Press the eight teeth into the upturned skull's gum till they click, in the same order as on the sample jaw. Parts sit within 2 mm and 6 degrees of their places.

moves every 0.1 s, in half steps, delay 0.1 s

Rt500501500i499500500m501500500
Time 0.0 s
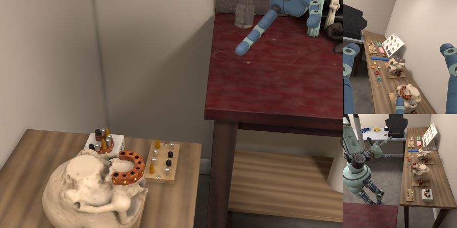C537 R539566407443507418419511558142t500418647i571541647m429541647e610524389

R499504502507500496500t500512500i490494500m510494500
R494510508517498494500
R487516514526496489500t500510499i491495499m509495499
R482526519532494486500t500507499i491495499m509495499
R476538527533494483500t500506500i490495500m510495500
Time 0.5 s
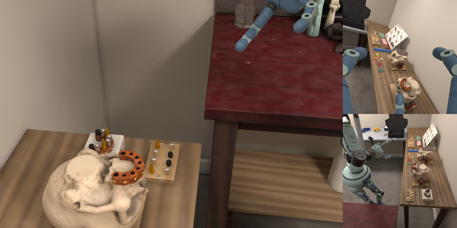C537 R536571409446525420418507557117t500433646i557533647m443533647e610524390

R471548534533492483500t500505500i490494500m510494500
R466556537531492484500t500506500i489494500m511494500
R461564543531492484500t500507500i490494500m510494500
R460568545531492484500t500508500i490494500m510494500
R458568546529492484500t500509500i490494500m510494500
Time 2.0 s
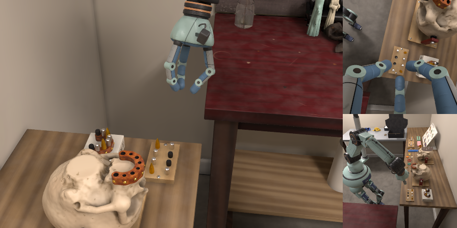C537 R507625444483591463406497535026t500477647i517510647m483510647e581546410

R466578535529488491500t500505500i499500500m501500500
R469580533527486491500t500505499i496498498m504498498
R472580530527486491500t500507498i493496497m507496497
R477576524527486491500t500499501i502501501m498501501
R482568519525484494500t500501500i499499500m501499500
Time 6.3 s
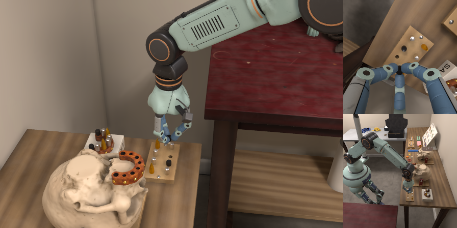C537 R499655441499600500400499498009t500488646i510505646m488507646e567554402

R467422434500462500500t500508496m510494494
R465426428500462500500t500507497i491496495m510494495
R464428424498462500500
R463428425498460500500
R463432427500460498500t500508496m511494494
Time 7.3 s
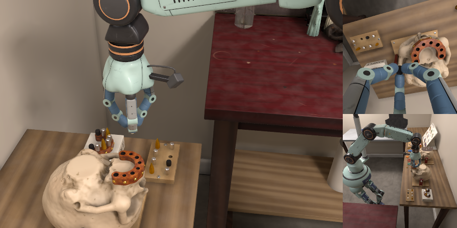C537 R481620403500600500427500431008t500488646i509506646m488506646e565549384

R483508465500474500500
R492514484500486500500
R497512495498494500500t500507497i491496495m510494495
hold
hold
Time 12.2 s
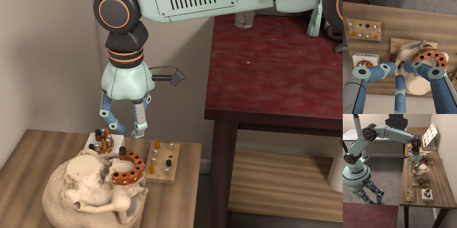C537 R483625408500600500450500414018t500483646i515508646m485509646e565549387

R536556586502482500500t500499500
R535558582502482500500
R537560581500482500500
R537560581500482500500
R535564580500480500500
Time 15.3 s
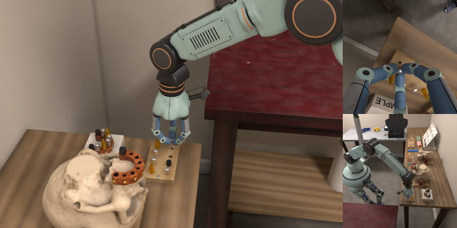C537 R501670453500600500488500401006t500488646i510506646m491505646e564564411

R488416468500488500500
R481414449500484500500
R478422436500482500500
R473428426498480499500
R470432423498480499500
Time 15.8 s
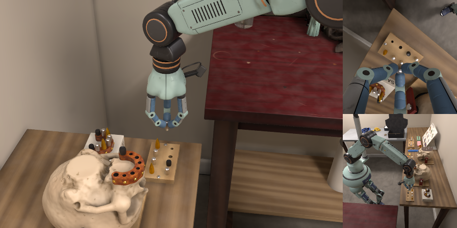C537 R497646441500600501502501400006t500488646i510505646m491505646e568552401

R470436421500482500500
R471436419500482500500
R471436419498480500500
R470440421498480500500
R470446421500482500500
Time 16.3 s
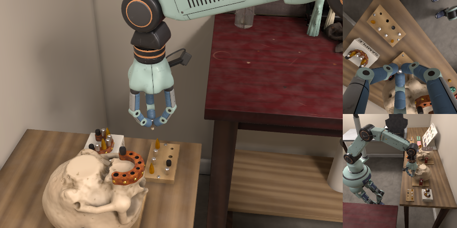C537 R490629419500600500520500402006t500488646i510505646m491505646e569546390

R472454422500482500500
R476470428498482499500
R478486436498482499500
R482508455500486500500
R489522472500490500500m511493493
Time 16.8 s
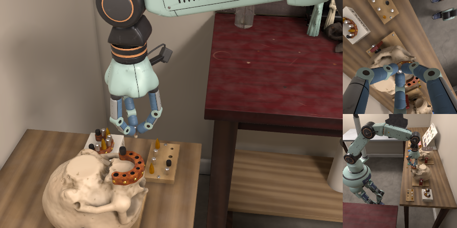C537 R483620400500600500536500407006t500488646i510505646m491505646e567546383

R495524487
R499520496
R500512500
hold
hold
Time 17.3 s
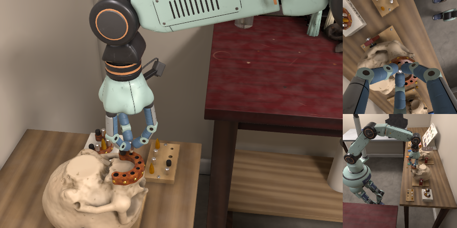C537 R482625397500600500539500408006t500488646i510505646m491505646e566547382

hold
R500502500
R498504500
R498512500
R500518500
R502514500
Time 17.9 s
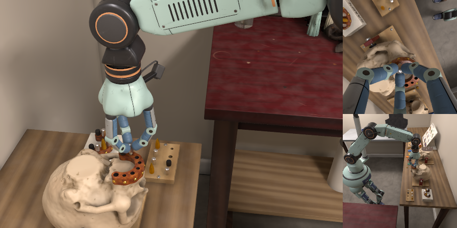C537 R482627397501600500539500408006t500488646i510505646m491505646e565548382

R500506500
hold
hold
R500512500t500512493i485490490m515491491
R500524500t500520488i475485481m524486482
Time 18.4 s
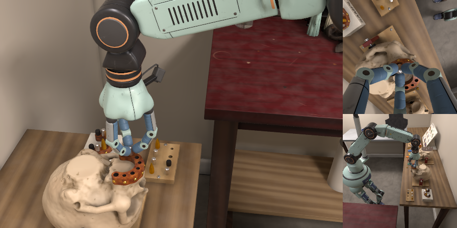C537 R482628397500600500539500408006t500488646i510505646m491505646e565548382

R500530500t500524484i470482475m529483476
R500536500i470483474m530482474
R500536500
R500534500500500498500m529482475
R500522500
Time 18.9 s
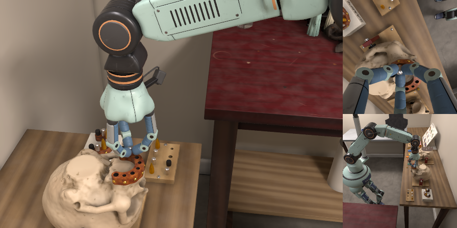C537 R482629397499600500539501408005t500489644i509506645m492506645e565548382

R500508500
R500500502
R500494502
R500492502
hold
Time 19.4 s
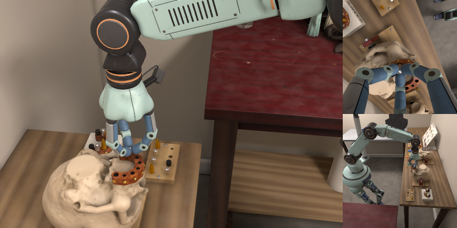C537 R482628397500600500539500408005t500489645i509506645m492505645e565548382

hold
R500496500t500512493i484490489m516490489
Rt500499500i499500500m501500500
R500488502t500498500i502501500m498501500
R501478504t500497500i502501500m498501500
R504470516500506500500
R506472532500512500500i503501500m496502500
R511490553500516500500t500498501i503501501m496502501
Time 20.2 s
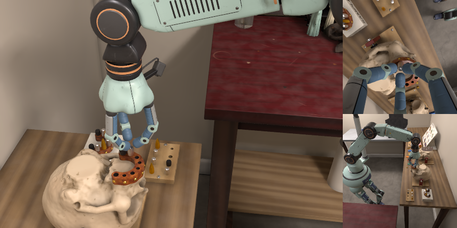C537 R482624398500600500537500407011t500485645i511507646m490507646e566547383

R514514571500518500500t500498501i503501501m496502501
R517538584500520500500t500498501i503501501m497501501
R516550589500518500500t500498501
R518558586500518500500
R516562589500520500500
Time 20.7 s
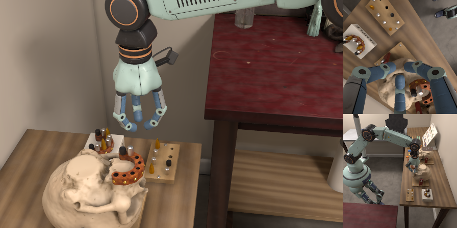C537 R486631420500600500520500402019t500483646i515509647m485509647e566551393

R516562587502520500500
R517564584502518500500
R517568582500518500500
R516570579500520500500
R514574571502520500500
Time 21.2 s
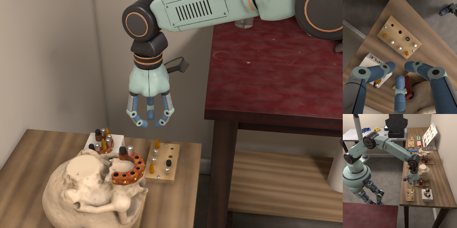C537 R490646441500600499503499400019t500482647i515509647m485509647e563559403

R512576557502518501500
R507574535502514501500
R504570517500510500500
R501558506500506500500
R500546502
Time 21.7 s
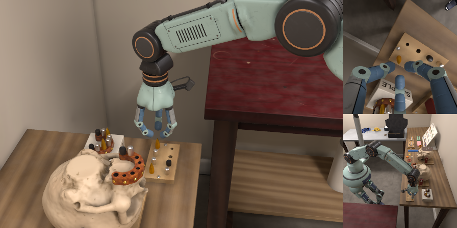C537 R492668454500600499488499401019t500482647i515509647m485509647e559573412

R500532500
R500522500
R500510500
hold
hold
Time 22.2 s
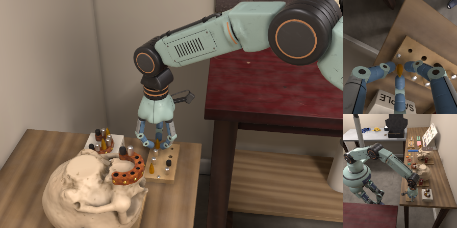C537 R492675454500600500487500401019t500482647i515509647m485509647e558575413

Rt500505500i496498500m504497500
hold
Rt500505500i495497500m505497500
Rt500505500i495497500m505498500
Rt500505500i495497500m505497500
Rt500502499i497498498m503498498
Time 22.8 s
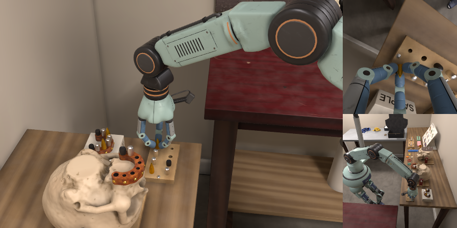C537 R492674454500600500487500401009t500488647i511506647m489506647e558575413

Rt500505496i492495494m508495494
Rt500510494i487493491m513492491
R500498500t500511494i486493491m514492491
R500488500i487493492
R500476500
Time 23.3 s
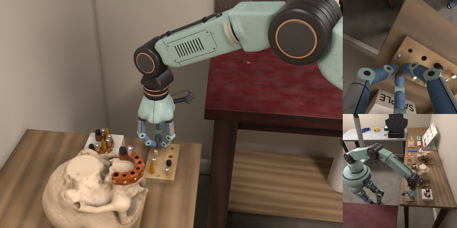C537 R492674454500600500487500401006t500489646i510505646m490505646e558575413

R500458500m513493492
R499440496
R498422482
R495412464
R492414444
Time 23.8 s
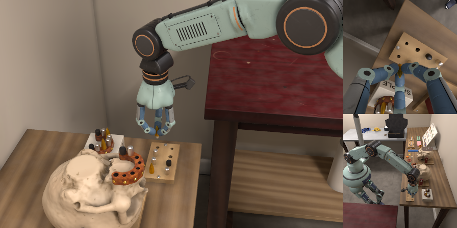C537 R492661453500600500487500401006t500489646i510505646m490505646e561568410

R491418430
R489426424
R490430420
R489430414
R489432414
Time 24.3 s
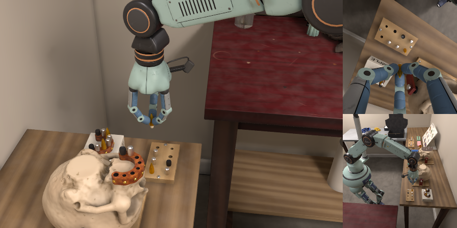C537 R489637432500600500487500401006t500489646i510505646m490505646e566551396

R487434415
R487436415
R489444414
R489456416
R488474420
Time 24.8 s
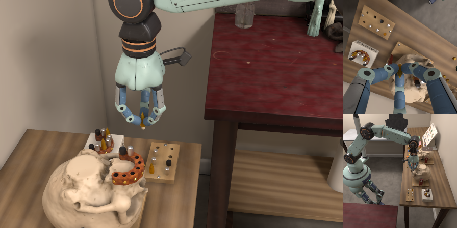C537 R487621408500600500487500401006t500489646i510506646m490505646e570544385

R491496430
R494518450
R498530474
R498530490
R499520496
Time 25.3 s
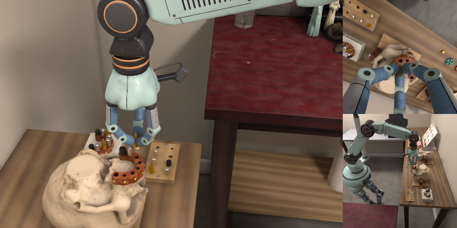C537 R485622395500600500487500401006t500489646i510505646m490505646e569544381

R500510500
hold
hold
hold
R500502500
R500506502
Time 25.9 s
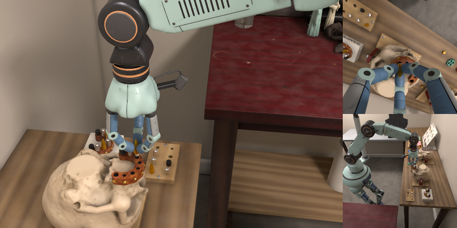C537 R485625395500600500487500401006t500489646i510505646m490505646e569544381

R500514502
R500520500
R500514500
R500506500
hold
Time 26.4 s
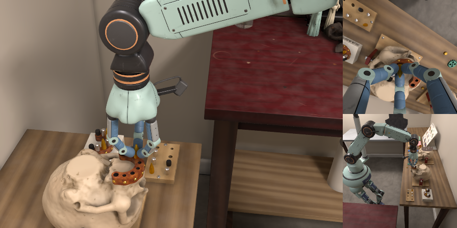C537 R485628395500600500487500401006t500489646i510506646m490505646e568545381

hold
R500512500t500517490i480488486m521488485
R500524500t500525483i471483475m530483474
R500530500i470482474m530483474
R500536500m531483474
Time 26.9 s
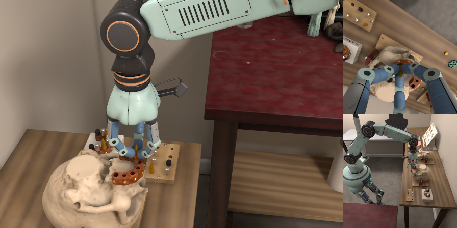C537 R485629395499600500487500401004t500490645i509505645m491505645e568545381

R500536500
R500534500i470483475
R500522500
R500508500
R500500500
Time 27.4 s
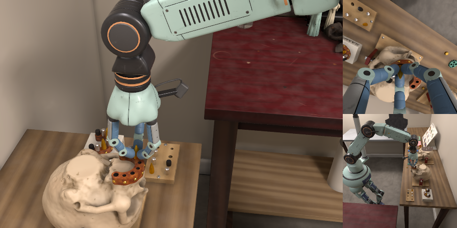C537 R485629395499600500487500401004t500490645i509505645m491505645e568545381

R500494500
R500494500
R500494500
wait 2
R500496500t500513493i483490489m517490489
Rt500501500i499500500m501500500
R500488500t500498500i502501500m498501500
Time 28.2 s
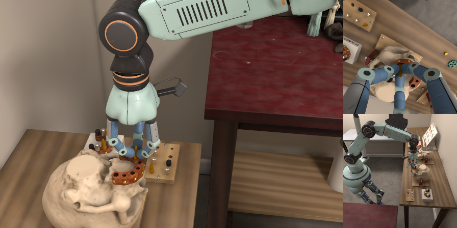C537 R485628395500600500487500401006t500489646i510506646m490505646e568545381

R500478502t500496499i503502499m497502499
R501464506
R502460518500502500500t500497500i503502500m496502500
R507472544500508500500t500497501m497502501
R509492568500512500500i502501501m497502501
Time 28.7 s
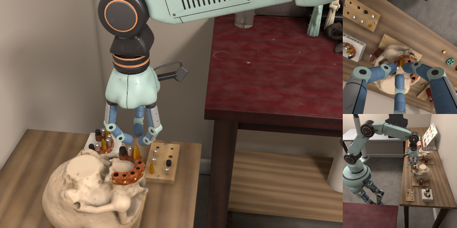C537 R486620400500600500485500401015t500485645i514508645m486508646e570544383

R510522582500512500500t500498501i502501501
R512548588500514500500t500498501
R511564586500514500500
R511570584502514500500
R512574580502514500500
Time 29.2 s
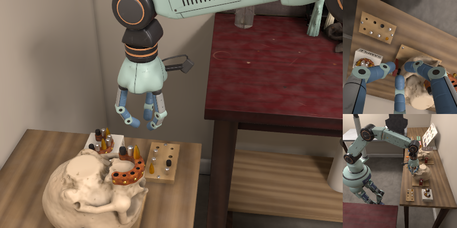C537 R488633422500600500472500404020t500482646i515509646m484509646e567549393

R511576576500514500500
R510578574500514500500
R509578570502514500500
R508582564502514500500
R507582552500514502500
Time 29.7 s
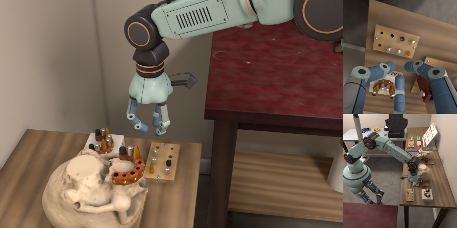C537 R490654442501600500460500408020t500482646i515509646m484509646e562562404

R504578532500510502500
R504570516502508500500
R501558504
R500548500
R500534500
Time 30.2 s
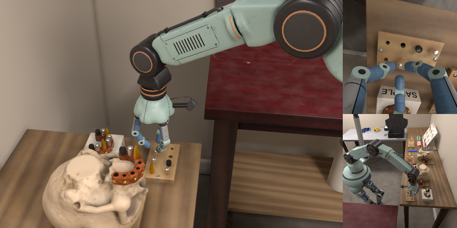C537 R491671447501600500454500411020t500482646i515509646m484509646e559570408

R500522500
hold
R500502498
hold
R500500500
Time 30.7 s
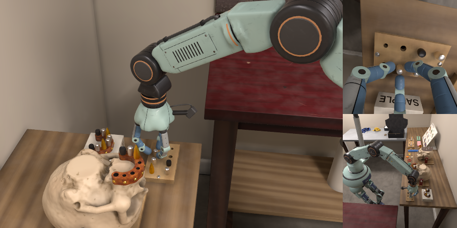C537 R491675447500600500454500411020t500482646i515509646m484509646e558572409

Rt500505500i496498500m504498500
hold
Rt500505500i496498500
Rt500505500i496497500m504498500
Rt500505500i496497500m504498500
Rt500501500i499499500m501500500
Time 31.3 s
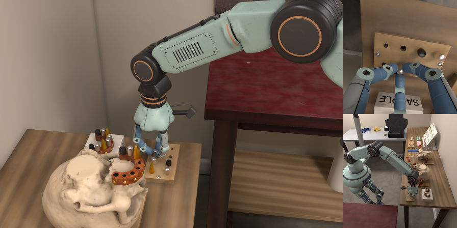C537 R491675447500600500454500411009t500488647i511507647m488507647e558572409

Rt500504497i494497496m505497497
Rt500508495i489494493m510494494
R500498500t500511494i486492491m513492492
R500488500i488492492
R500476500
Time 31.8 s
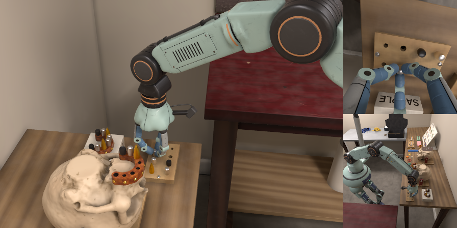C537 R491674447500600500454500411006t500489646i509506646m489506646e558572409

R500456500
R500438498
R498418484500502500500
R498408466500506500500
R496406450500506500500
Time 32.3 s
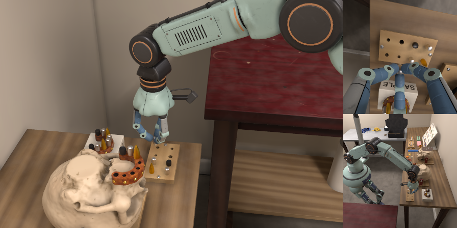C537 R491661445500600500454500411006t500489646i509506646m490506646e561565406

R493412438500506500500
R493414430498508500500
R494418425498508499500
R494420425500506498500
R491422422500506500500
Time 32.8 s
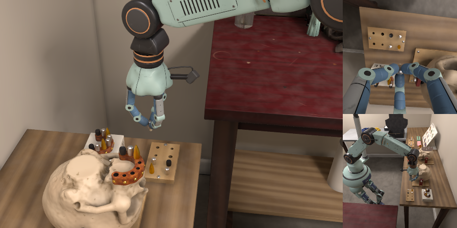C537 R489634426500600500447500415006t500489646i509506646m490506646e568549393

R492426419500508500500
R491432416500508498500
R490444412498506499500
R492462409498506500500
R492490419500506500500
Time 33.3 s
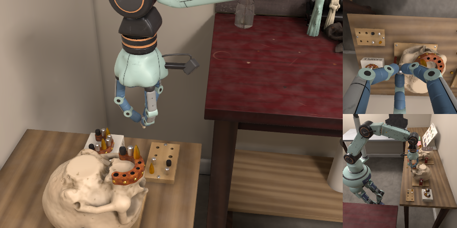C537 R488618406500600500443500418006t500489646i509506646m490506646e571543385

R493516432500504500500
R496534460
R499540486
R500534498
R500522500
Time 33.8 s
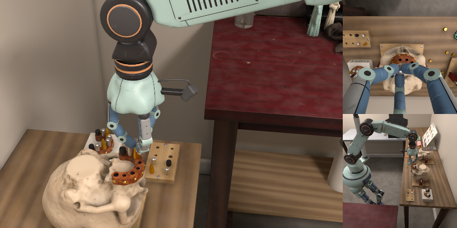C537 R487623391500600500440500420006t500489646i509506646m490506646e571542379

R500512500
hold
Ri489492493m513493492
hold
hold
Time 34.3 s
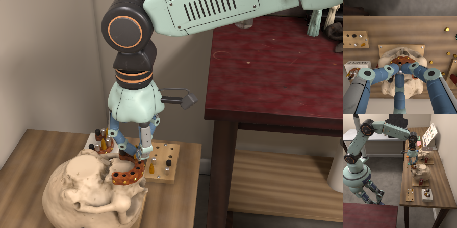C537 R487625391500600500440500420006t500489646i510506646m490506646e570542380

R500504500
R502508500
R502514500
R500518502
R500514502
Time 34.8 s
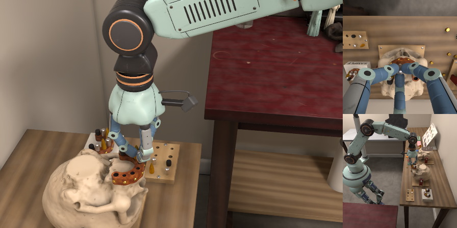C537 R487627391500600500440500420006t500489646i510506646m490506646e570543380

R500504500
hold
hold
R500512500t500516491i481488487m520489486
R500524500t500524484i472483476m530484475
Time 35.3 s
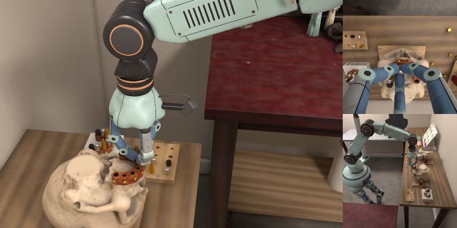C537 R487628391499600500440500420006t500490646i510505646m490505645e570543380

R500530500t500525484i471483476m530483475
R500536500t500524484i470483475m529483476
R500536500
R500534500
R500520500
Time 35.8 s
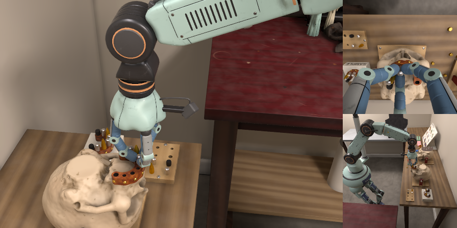C537 R487629391498600500440499420005t500491645i509506645m490506645e569543380

R500506500
R500500500
R500494500
R500494500
R500494500
